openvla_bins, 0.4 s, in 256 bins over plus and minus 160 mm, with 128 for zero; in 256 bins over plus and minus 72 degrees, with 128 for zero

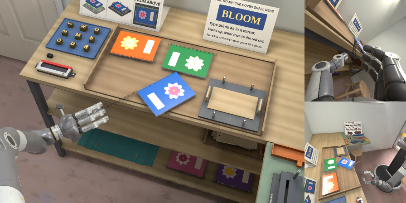R -214 44 1576, 87 -42 26, 29 0 -96, 41, tips 0 -33 176, 30 31 178, 0 31 178, -30 31 178. Base. Camera 1303, -1 -59 -81

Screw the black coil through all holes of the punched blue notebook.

126 129 128 62 162 106 70 128 128 128 128 128 128 128 128 128 128 128 128 128 128 128
